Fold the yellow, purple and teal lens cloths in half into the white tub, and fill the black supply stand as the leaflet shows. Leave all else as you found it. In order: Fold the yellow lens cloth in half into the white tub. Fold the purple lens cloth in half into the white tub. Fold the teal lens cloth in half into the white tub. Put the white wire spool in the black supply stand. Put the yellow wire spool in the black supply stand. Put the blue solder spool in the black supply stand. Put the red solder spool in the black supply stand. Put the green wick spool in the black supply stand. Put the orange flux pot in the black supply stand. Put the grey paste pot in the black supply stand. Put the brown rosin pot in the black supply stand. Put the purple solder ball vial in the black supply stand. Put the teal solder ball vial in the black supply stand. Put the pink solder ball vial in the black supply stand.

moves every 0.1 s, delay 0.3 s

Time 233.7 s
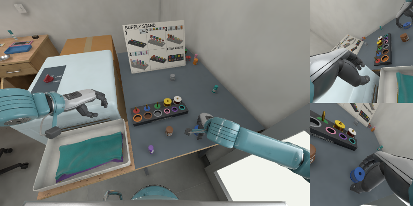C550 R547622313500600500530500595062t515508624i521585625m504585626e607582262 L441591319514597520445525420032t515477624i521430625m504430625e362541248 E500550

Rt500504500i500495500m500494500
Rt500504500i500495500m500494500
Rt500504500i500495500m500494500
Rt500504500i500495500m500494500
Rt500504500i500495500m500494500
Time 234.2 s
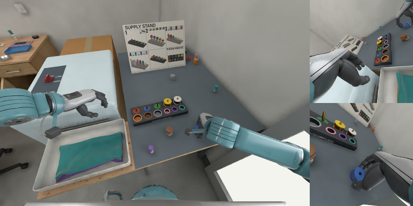C550 R547622313500600500530500595045t515516625i521577625m504575626e607582262 L441591319514597520445525420032t515477624i521430625m504430625e362541248 E500550

Rt500504500i500495500m500494500
Rt500505500i500495500m500494500
Rt500501500i500499500m500499500
Rt501506499i499497499m500498499
Rt501511498i499494498m501497498
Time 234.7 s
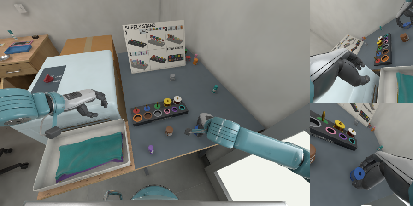C550 R547622313500600500530500595035t515520625i522571626m504568626e607582262 L441591319514597520445525420032t515477624i521430625m504430625e362541248 E500550

Rt501515497i499491498m501495498
hold
Ri500490498m500495498
hold
hold
R499493501
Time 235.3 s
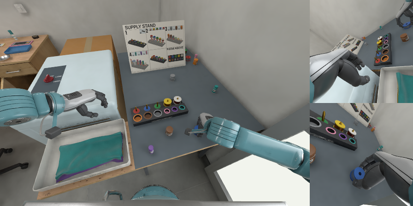C550 R547622313500600500530500595033t515521624i521571625m504568625e607582262 L441591319514597520445525420032t515477624i521430625m504430625e362541248 E500550

R497484502
R492477506
R487474509500499500500
R480477512500496500500
R474483514500493500500e480498525
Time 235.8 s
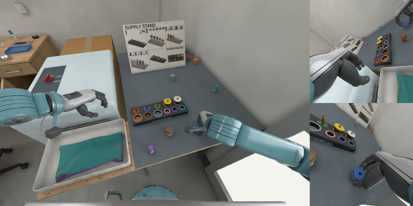C550 R545617314500600500530500595033t515521624i521570625m504568625e606582266 L441591319514597520445525420032t515477624i521430625m504430625e362541248 E500550

R471488515500492500500
R470490516500491500500
R470493515500490500500
R469494515500490500500
R469495515500491500500
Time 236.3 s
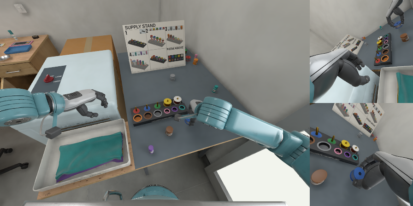C550 R530608322500600500516500599033t515521624i521570625m504568625e594582278 L441591319514597520445525420032t515477624i521430625m504430625e362541248 E500550

R469497516501491501500
R469499516501492501500
R469499516500492500500
R469499516500492500500e478494514
R469500516501492501500e479493513
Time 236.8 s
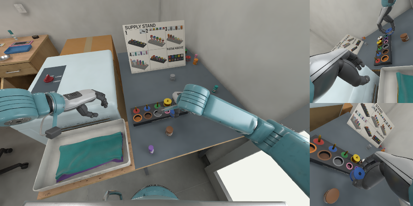C550 R513606331500600500500500600033t515521624i521570625m504568625e582581286 L441591319514597520445525420032t515477624i521430625m504430625e362541248 E500550

R469500516501493501500
R469500516500493500500
R469501516500494500500
R470501516501495501500
R475502514501497501500
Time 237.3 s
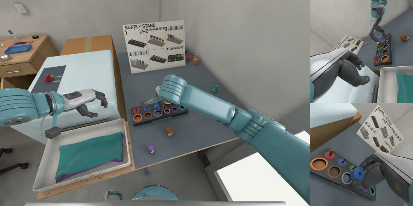C550 R498606339501600500487501599033t515521624i521570625m504568625e569578293 L441591319514597520445525420032t515477624i521430625m504430625e362541248 E500550

R481504511
R487506507
R492507504
R497505502
hold
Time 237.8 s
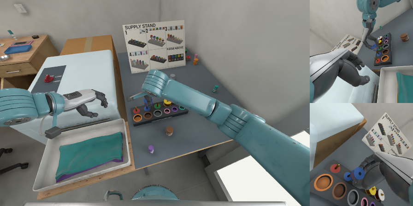C550 R486608345500600500483500598033t515521624i521570625m504568625e558576295 L441591319514597520445525420032t515477624i521430625m504430625e362541248 E500550

hold
R500500500
R499501500
R499503500
R500505500
R500506500
R500507500
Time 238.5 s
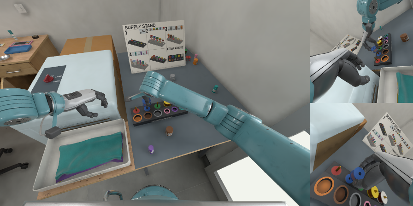C550 R485609346500600500483500598033t515521624i521570625m504568625e557577295 L441591319514597520445525420032t515477624i521430625m504430625e362541248 E500550

R500508500
R500509500500499500500
R500510500
R500510500
R500508500
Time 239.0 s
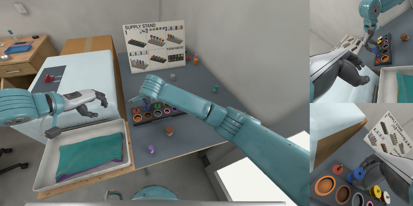C550 R485613346500600500483500598033t515521624i521570625m504568625e557578294 L441591319514597520445525420032t515477624i521430625m504430625e362541248 E500550

R500506500
hold
hold
Rt500514497m500496499
hold
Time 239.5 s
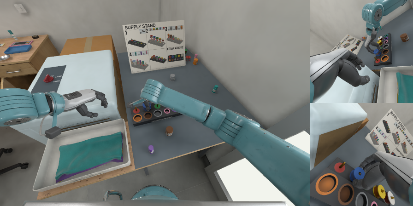C550 R485617346500600500482500598033t515521624i521570625m504568625e557580293 L441591319514597520445525420032t515477624i521430625m504430625e362541248 E500550

Rt500511498i500493499m500497500
Rt500504500i500498500m500499500
Rt501499500i500501500m500500499
Rt501498500i500501500m500501499
Rt501498500i500502500m500502500
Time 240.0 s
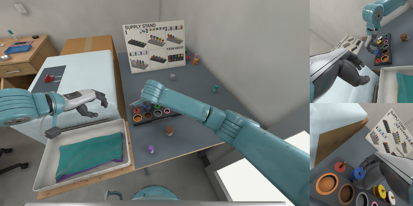C550 R485617346500600500482500598034t514521624i522571626m504568626e557580293 L441591319514597520445525420032t515477624i521430625m504430625e362541248 E500550

Rt500498500i500502500m500503500
Rt500495500i500505500m500507500
Rt500494500i500507500m500510500
Rt500496500
hold
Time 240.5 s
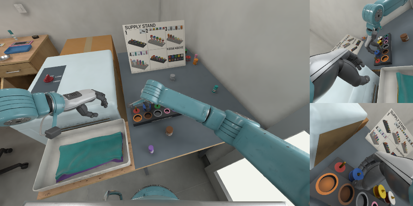C550 R485617346500600500482500598039t515518625i522573626m504571625e557580293 L441591319514597520445525420032t515477624i521430625m504430625e362541248 E500550

hold
hold
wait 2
R500492500t500496500i499505500m500504500
R500482500e501490506
R500473500
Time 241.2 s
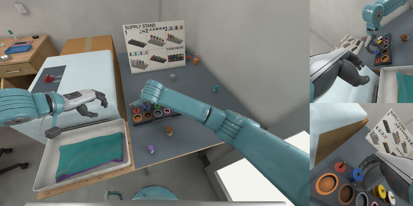C550 R485617346500600500482500598052t515513625i522580626m504580625e557580293 L441591319514597520445525420032t515477624i521430625m504430625e362541248 E500550

R502468500500501500500
R504466498
R506467497500502500500
R508470496500503500500
R508475496499503499500
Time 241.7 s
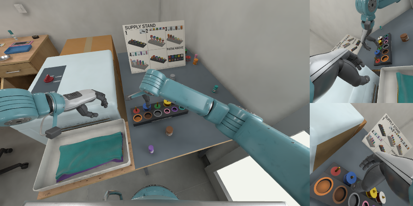C550 R486604345500600500483499598060t515510625i521585626m504584625e557574297 L441591319514597520445525420032t515477624i521430625m504430625e362541248 E500550

R507482497499502499500e504488506
R505487497500501500500e506488506
R503493498500501500500
hold
hold
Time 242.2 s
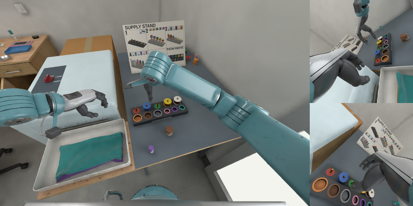C550 R490591343500600500487500599060t515510625i521585626m504584625e559568300 L441591319514597520445525420032t515477624i521430625m504430625e362541248 E500550

hold
hold
B500499502
B499496508
B499492516
B499487525
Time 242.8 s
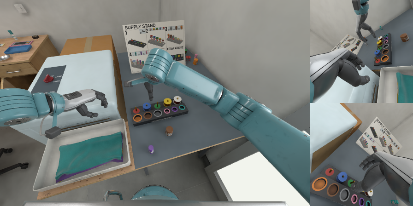C550 R490591343500600500487500599060t515510625i521585626m504584625e559568300 L441591319514597520445525420032t515477624i521430625m504430625e362541248 E500550

B499483533
B498479541
B498475548
B498471554
B499469560
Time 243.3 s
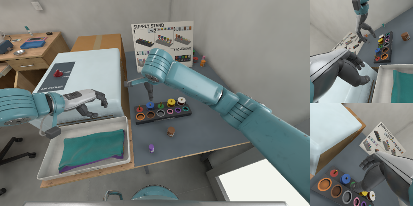C550 R490591343500600500487500599060t515510625i521585626m504584625e559568300 L441591319514597520445525420032t515477624i521430625m504430625e362541247 E500550

B499466566
B498464571
B498462574
B499460577
B499459579
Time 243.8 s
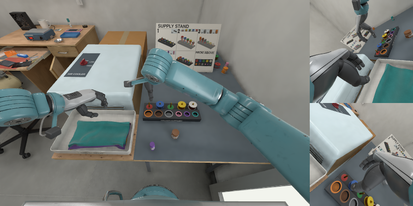C550 R490591343500600500487500599060t515510625i521585626m504584625e559568300 L441591319514597520445525420032t515477624i521430625m504430625e362541247 E500550

B499459580
B498459580
B498459579
B499460577
B499461574
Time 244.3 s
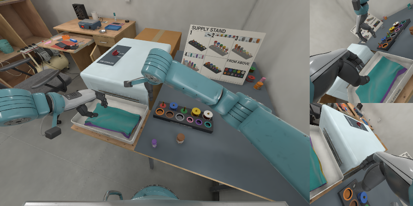C550 R490591343500600500487500599060t515510625i521585626m504584625e559568300 L441591319514597521445525420032t515477624i521430625m504430625e362541248 E500550

B498463571
B498465567
B499468562
B499471556
B499475549
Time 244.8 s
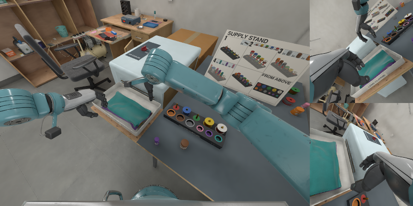C550 R490591343500600500487500599060t515510625i521585626m504584625e559568300 L441591319514597521445525420032t515477624i521430625m504430625e362541248 E500550

B498479542
B498482535
B499486527
B499491519
B499495510
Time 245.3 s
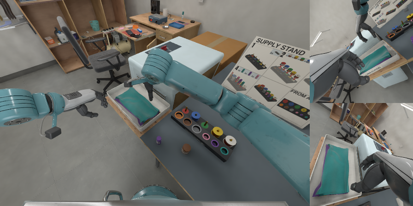C550 R490591343500600500487500599060t515510625i521585626m504584625e559568300 L441591319514597521445525420032t515477624i521430625m504430625e362541248 E500550

hold
hold
hold
hold
R500500500
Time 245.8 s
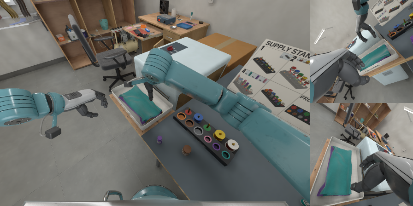C550 R490591343500600500487500599060t515510625i521585626m504584625e559568300 L441591319514597520445525420032t515477624i521430625m504430625e362541248 E500550

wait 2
E494500
E474498
E443496
E410493
E383491
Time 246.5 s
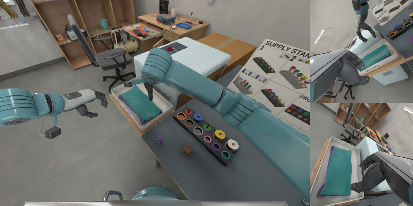C550 R486591343500600500484500599060t515510625i521585626m504584625e557568302 L438591317513597521448525418032t515477624i521430625m504430625e361541243 E498550

E367489
E363489
E374490
E397492
E430495
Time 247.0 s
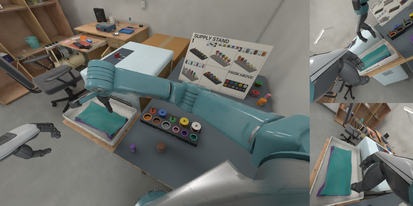C547 R424592316500600500430500572060t515510625i521585626m504584625e505569324 L400592267499597525505525403032t515477624i521430625m504430625e379542163 E463547

hold
hold
hold
hold
hold
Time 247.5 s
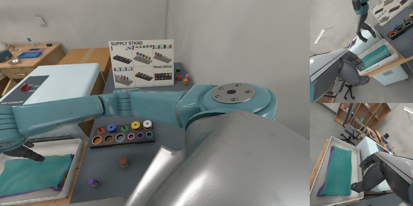C546 R397592284500600500409500541060t515510625i521585626m504584625e471569320 L393592229490597523540525412032t515477624i521430625m504430625e412542125 E442546

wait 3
R500499502
R499497507498501501500
R498495512497503501500e505506502
R497495518496504502500e506509501
R497494523495505502500e508510503
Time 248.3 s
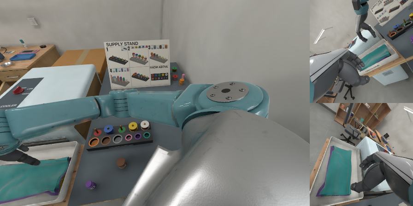C546 R396591285499600498409500541060t515510625i521585626m504584625e470569321 L393592228490597522541525412032t515477624i521430625m504430625e413542124 E441546

R498493530495506503500e511511505
R500493537495507503500e513512506
R503494545495508503500e515514506
R506497553494510503500e517516507
R511499561494512503500e520516507
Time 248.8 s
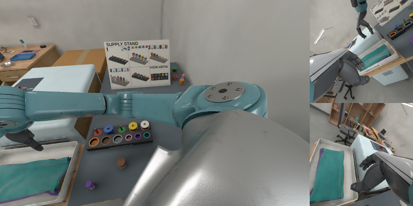C546 R395588297495599490413500549060t515510625i521585626m504584625e475575323 L393592228490597523541525412032t515477624i521430625m504430625e413542124 E441546

R517502567495513503500e522516507
R525505573497514502500e525516507
R533509577497516501500e526517507
R542512580498517501500e528516506
R552515581499517500500e531516506
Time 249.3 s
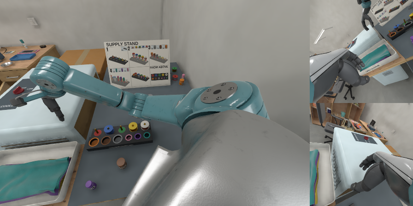C546 R402588331487598482426502567060t515510625i521585626m504584625e486584327 L393592228490597523541525412032t515477624i521430625m504430625e413542124 E441546

R562516579500518499500e532514505
R571518575501519497500e533513504
R578517570501519496500e533511504
R584516564502518495500e533509503
R588514557502517495500e533508502
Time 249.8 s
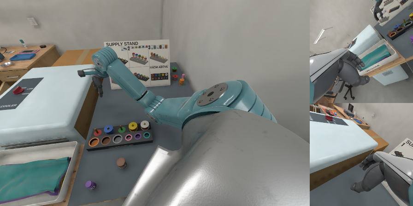C546 R436597377482597485454505589060t515510625i521585626m504584625e503592330 L393592228490597523541525412032t515477624i521430625m504430625e413542124 E441546

R590512548503517494500e532506501
R589509539503516493500e531505501
R587506532503515493500e529503501
R582504525502514493500e526502500
R575501518502513494500e524501499
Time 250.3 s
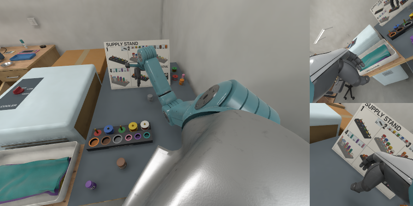C546 R478603402487599493481504598060t515510625i521585626m504584625e520595331 L393593228490597523541525412032t515477624i521430625m504430625e413542124 E441546

R568499512502511494500e521500499
R559498508502509494500e518499499
R549497505501508495500e515499499
R538497503501506496500e512499500
R527498501501504497500
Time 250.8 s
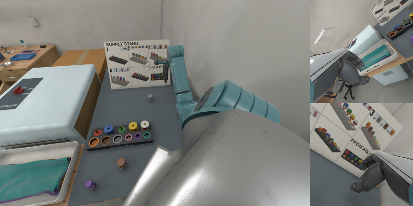C546 R520603412497600499504501600060t515510625i521585626m504584625e532596330 L393592228490597523541525412032t515477624i521430625m504430625e413542124 E441546

R517498500501503498500
R508499500
hold
hold
R500501506
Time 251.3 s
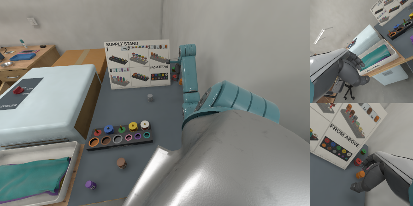C546 R531602413500600500510500599060t515510625i521585626m504584625e537595330 L393592228490597522541525412032t515477624i521430625m504430625e413542124 E441546

R501501514500501500500
R501503521500502500500
R502506526500502500500
R502508528500502500500
R503510528500502500500
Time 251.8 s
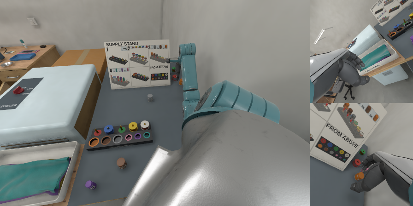C546 R532603419500600500512500599060t515510625i521585626m504584625e537593333 L393592228490597522541525412032t515477624i521430625m504430625e413542124 E441546

R503512527500502500500
R503514526
R502515525501501500500
R502517524
R502520521
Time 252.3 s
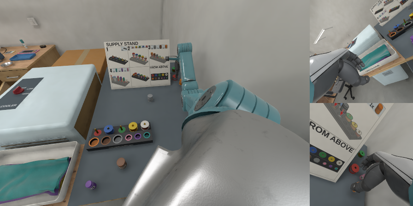C546 R533609432500600499515501599060t515509625i521585626m504584625e535584341 L393592228490597522541525412032t515477624i521430625m504430625e413542124 E441546

R502522518
R501521512
R500518506
R500514503
R500510501
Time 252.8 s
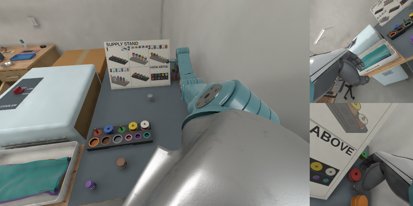C546 R534619442500600499515501599060t515509625i521585626m504584625e533576347 L393592228490597522541525412032t515477624i521430625m504430625e413542124 E441546

R500506500
hold
hold
hold
Rt500505500i500496500m500495500
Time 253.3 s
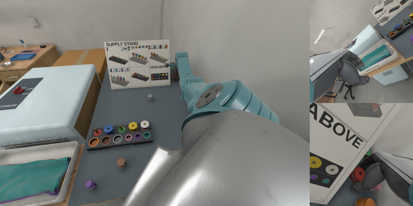C546 R534624443500600500515500599060t515509625i521585626m504584625e533576347 L393592228490597522541525412032t515477624i521430625m504430625e413542124 E441546

hold
Rt500505500i500496500m500495500
Rt500504500i500495500m500495500
Rt500504500i500495500m500495500
Rt500504500i500495500m500495500
Rt500504500i500494500m500495500
Rt500504500i500494500m500495500
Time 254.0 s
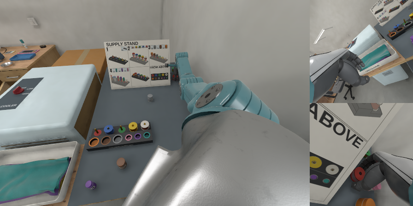C546 R534624443500600500515500599048t515515625i521579626m504577625e533576347 L393592228490597522541525412032t515477624i521430625m504430625e413542124 E441546

Rt500505500i500494500m500495500
Rt500500499i500499500m500495500
Rt500502500i500498500m500499500
Rt500507499i500495499m500499499
Rt501513498i500492498m500498499
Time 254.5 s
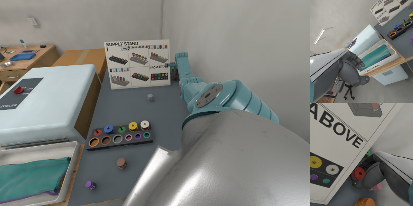C546 R534624443500600500515500599037t515519625i521572626m504570626e533576347 L393592228490597522541525412032t515477624i521430625m504430625e413542124 E441546

Rt501512498
Ri500492498m501497499
Rm501496499
hold
Rt501511498
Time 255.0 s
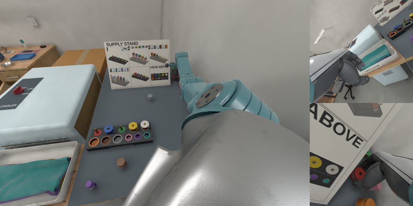C546 R534624443500600500515500599035t515520625i521571625m504570625e533576347 L393592228490597522541525412032t515477624i521430625m504430625e413542124 E441546

hold
R500495500t501512498
R500487499
R500479496
R499474491t501513498i499491499m500496499
R497473485
R496475479t501514497i499490498
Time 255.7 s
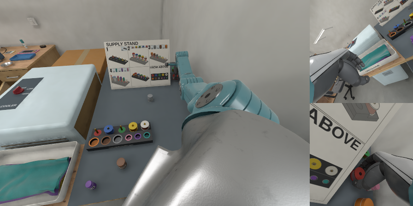C546 R534619443500600500515500599035t515520625i521571625m504570625e534577347 L393592228490597522541525412032t515477624i521430625m504430625e413542124 E441546

R496479474t501515497
R496483471
R495486469499499500500
R495489468499498500500
R495492470499497500500
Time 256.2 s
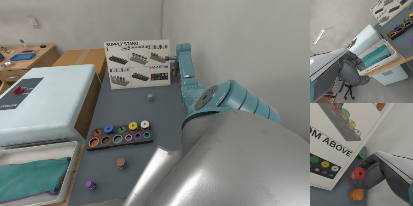C546 R532607431500600500515500599035t515520625i521571626m504570625e535586340 L393592228490597522541525412032t515477624i521430625m504430625e413542124 E441546

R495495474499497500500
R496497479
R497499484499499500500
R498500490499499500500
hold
